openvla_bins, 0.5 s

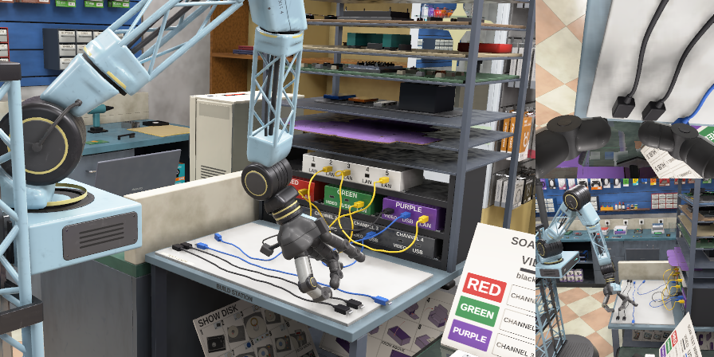R 135 236 1342, 49 87 6, 44 -31 84, 23, tips 0 -24 158, 30 124 157, 0 22 160, -30 124 157. Base. Camera 579, 3 -97 -23

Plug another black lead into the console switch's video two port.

129 138 134 128 131 129 39 128 128 128 128 128 128 128 128 128 128 128 128 128 128 128
